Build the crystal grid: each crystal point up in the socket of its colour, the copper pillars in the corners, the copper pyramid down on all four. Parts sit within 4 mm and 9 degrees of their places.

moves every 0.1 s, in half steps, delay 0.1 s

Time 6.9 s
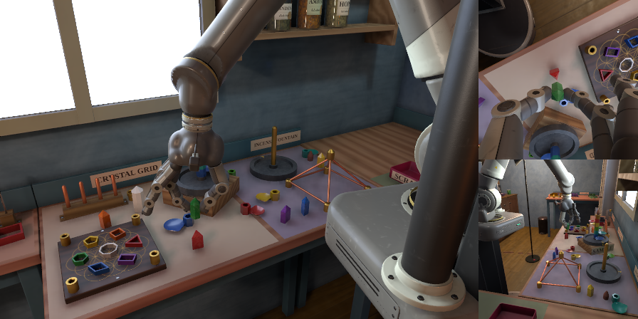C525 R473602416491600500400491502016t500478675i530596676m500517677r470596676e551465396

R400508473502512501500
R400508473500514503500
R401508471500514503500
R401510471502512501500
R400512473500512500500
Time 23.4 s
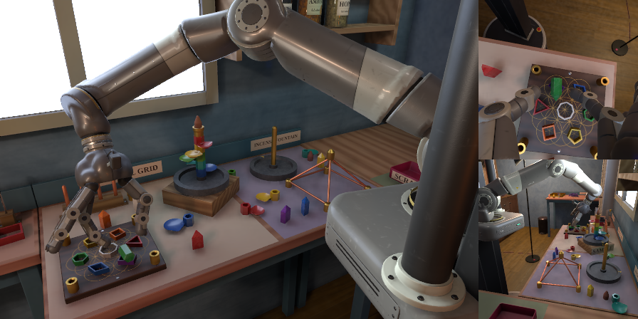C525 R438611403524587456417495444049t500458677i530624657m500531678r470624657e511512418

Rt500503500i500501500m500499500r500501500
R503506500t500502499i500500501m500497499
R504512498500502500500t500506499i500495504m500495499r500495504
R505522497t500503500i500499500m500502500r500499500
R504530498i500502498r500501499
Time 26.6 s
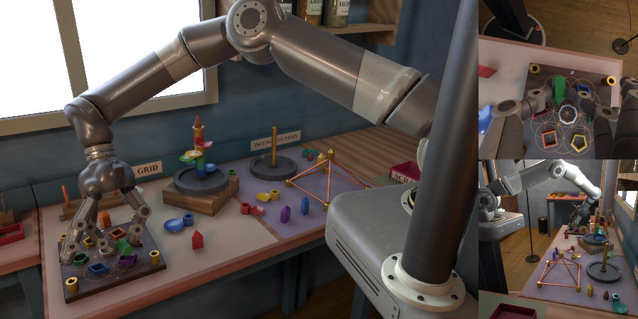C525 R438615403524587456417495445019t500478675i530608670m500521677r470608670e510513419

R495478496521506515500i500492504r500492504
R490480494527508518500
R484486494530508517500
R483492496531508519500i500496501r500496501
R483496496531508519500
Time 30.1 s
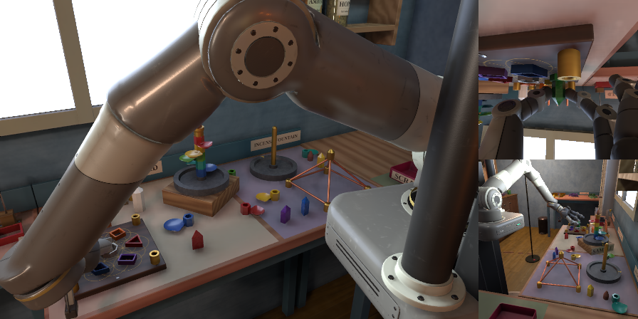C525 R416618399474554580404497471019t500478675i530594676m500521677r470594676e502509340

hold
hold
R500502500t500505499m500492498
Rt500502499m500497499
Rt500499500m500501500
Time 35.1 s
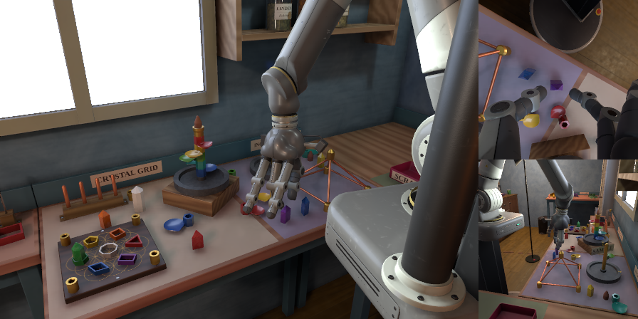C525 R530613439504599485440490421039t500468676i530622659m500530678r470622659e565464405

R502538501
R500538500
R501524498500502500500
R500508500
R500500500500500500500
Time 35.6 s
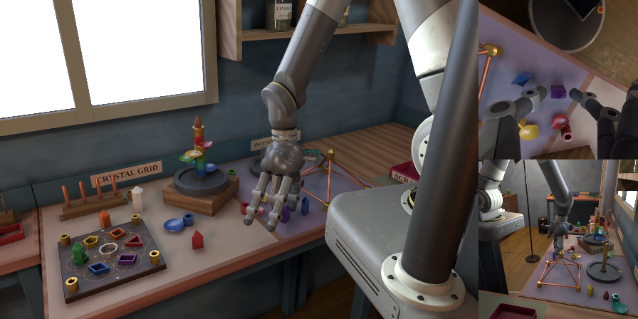C525 R530621439504599484439490421039t500468676i530622659m500530678r470622659e562468412

hold
R500500500t500503500i500503497m500498500r500502498
Rt500505500m500496500
R501502498
Rt500505500i500503497m500496500r500503497
R500502500t500505500m500496500
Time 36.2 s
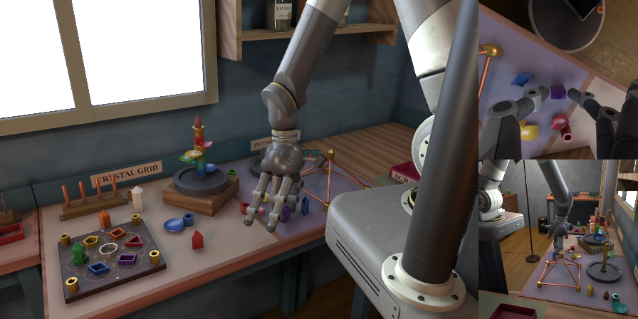C525 R530621438504599484439490421031t500472676i530622660m500527678r470621660e562468412

hold
Rt500505500m500496500
Rt500504500m500496500
Rt500501500m500500501
Rt500502499i500503498m500496499r500503498
Rt500505498i500499501m500491497r500499501
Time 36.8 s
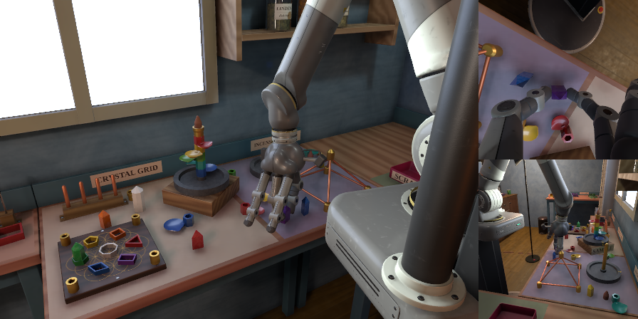C525 R530621438504599484439490421024t500477676i530621660m500524678r470621660e561468412

Rt500507497i500494505m500488495r500494505
Ri500492506m500489496r500492506
R500496500t500508498i500491507m500489497r500491507
R498488499i500492506m500489497r500492506
R494476498500504500500i500492505r500492505
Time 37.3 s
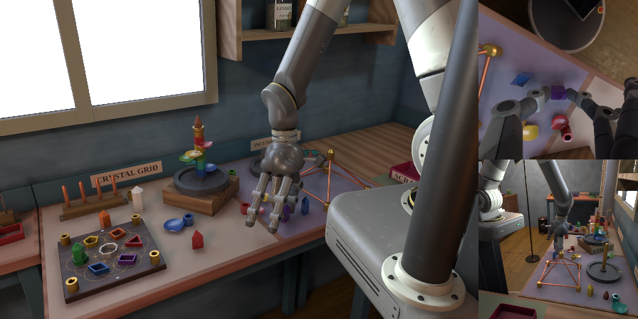C525 R530621438504599484439490421021t500477675i530614666m500522678r470613666e562468412

R485464493500506500500t500507498r500494504
R462456483500512500500
R440456472500518500500i500495503r500495503
R425462465500522500500i500493504r500496502
R417468461500524500500
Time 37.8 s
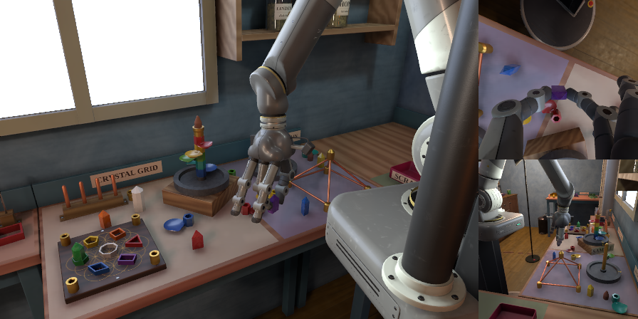C525 R520611434502599485431490428021t500478676i530605672m500522678r470605672e563464404

R412474462500526500500r500497501
R409480459499528502500i500497501r500496502e467504483
R409486459499530502500
R411488459499530502500i500498501r500496502
R411490459499530502500i500497501
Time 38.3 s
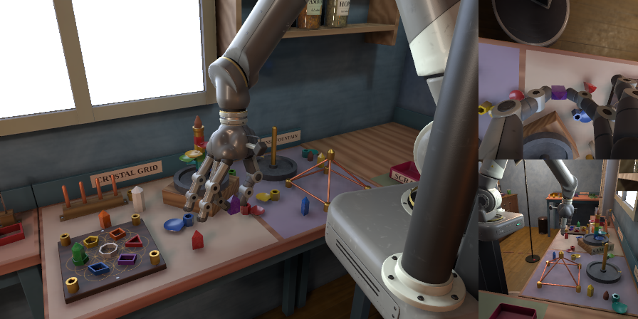C525 R497605424499599485416491447021t500478676i530598675m500522678r470600674e555464399

R410492461500530500500
R409496459500530500500r500498501
R409498459500530503500
R410500458500530503500
R411502459500528503500
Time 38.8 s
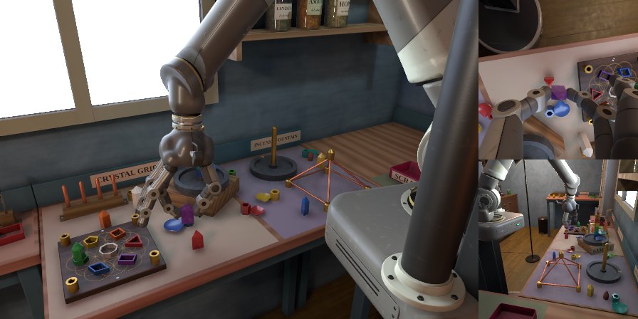C525 R470603412494599486403491476021t500478676i530595676m500522678r470597676e544468396

R410510461500528503500
R412516462500526503500
R419522463500522500500e442534479
R431528467500518500500e444534479
R451532477500514503500
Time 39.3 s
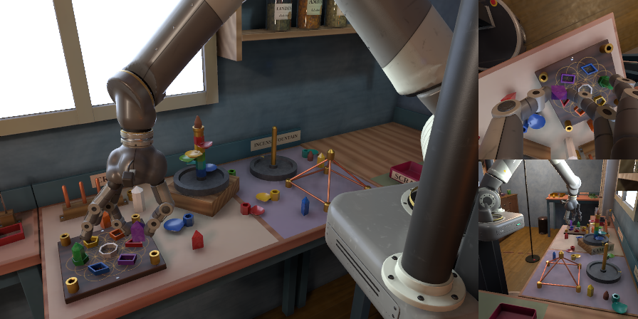C525 R448607403491599488400491498021t500478676i530595676m500522678r470596676e528476392

R477530491500508503500
R494518498500504503500
hold
hold
hold
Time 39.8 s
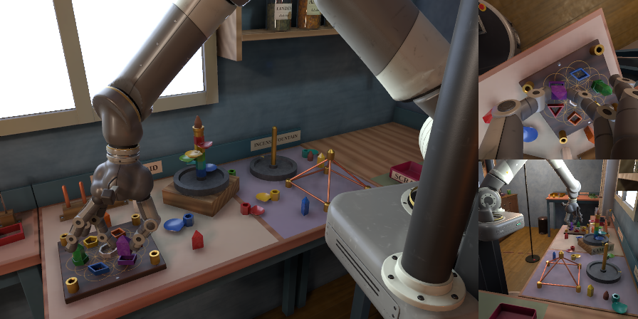C525 R441613399489599489401490506021t500478676i530595676m500522678r470596676e522481390

hold
hold
R502508501500498500500
R502518501500496500500
R502522501
R500518500
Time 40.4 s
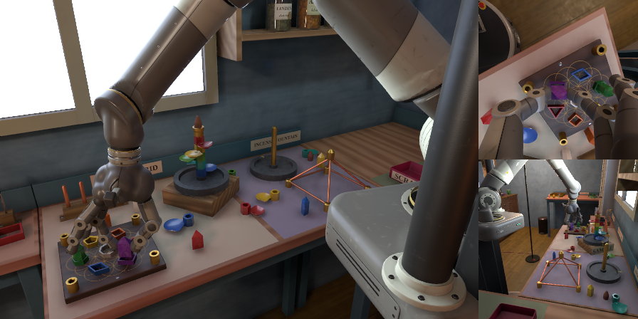C525 R441615399489599488401490504021t500478676i530595676m500522678r470596676e521482391

R500514500
R500512500
hold
hold
Rt500505498m500491497r500499500
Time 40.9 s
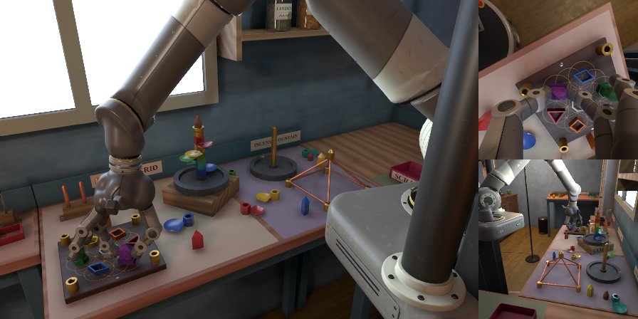C525 R441618400489599488401490504021t500478676i530595676m500522678r470596676e519483392

Rt500502499m500497499
Rt500499500m500501500r500501500
Rt500498500m500502500r500501500
Rt500496500m500503500
Rt500495500m500504500
Rt500494500i500514492m500505500r500513492
Rt500495500i500517491m500503500r500520487
R500496500i500517490r500520487
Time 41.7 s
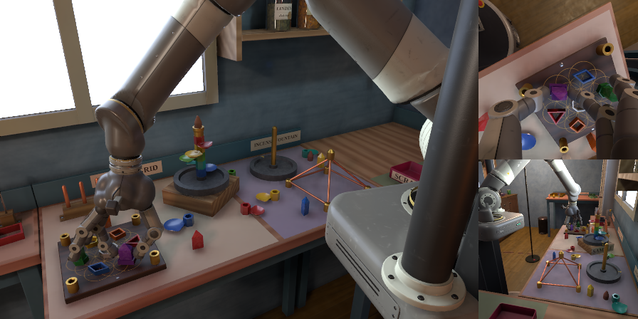C525 R441618399489599488401490504031t500473676i530597675m500527678r470598675e519483392

R500478500i500515490r500515489
R506460502503502500500i500514490r500510493
R525442508506504500500r500507494
R547434516508506499500i500506495
R569444527511508499500r500501499
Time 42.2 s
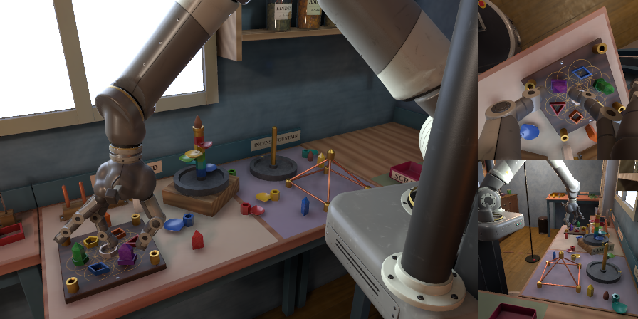C525 R443611400489599491401490505036t500469676i530622659m500529678r470623658e524478389

R587464534515510497500r500505496
R594484538515510497500i500501499r500505496
R595502536515510497500
R588524535515510497500
R572542530514508496500
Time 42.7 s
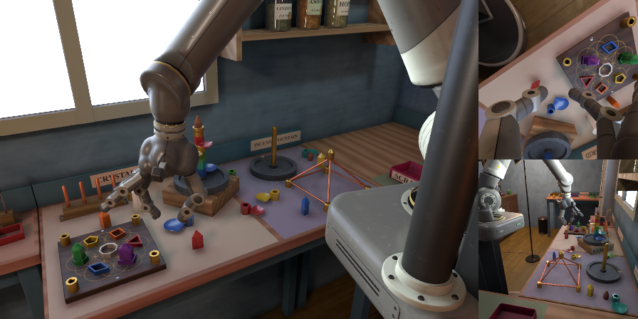C525 R466602409489599504401489513036t500469676i530624657m500529678r470624657e541466383

R544548516508506496500
R520542507505504497500
R507522504
R503508500
hold
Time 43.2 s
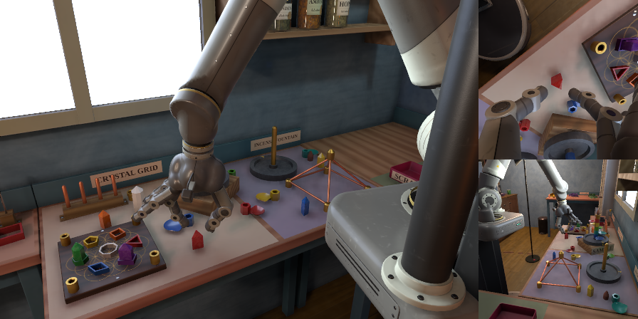C525 R477612414492599512402490517036t500469676i530624657m500529678r470623658e539467382

hold
R500516500m500499500
R498532499t500503500i500498502m500495499r500500499
R498538499t500500501i500501500m500499500r500501499
R500536500t500503499i500499501m500496499r500501499
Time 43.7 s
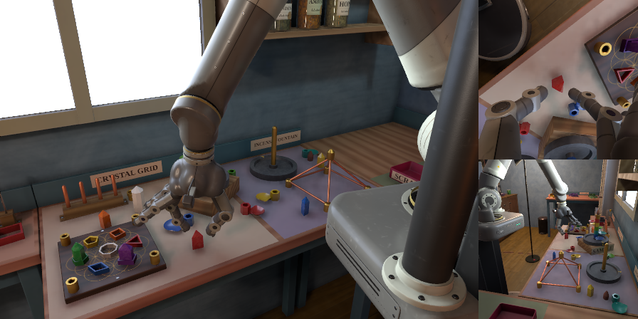C525 R477616414492599512402490517035t500470676i530624657m500528678r470623659e537468382

R502522501t500501500i500501499m500501500
Rt500501500r500505496
hold
Ri500503497r500503497
R501500498t500504500i500502498m500497501
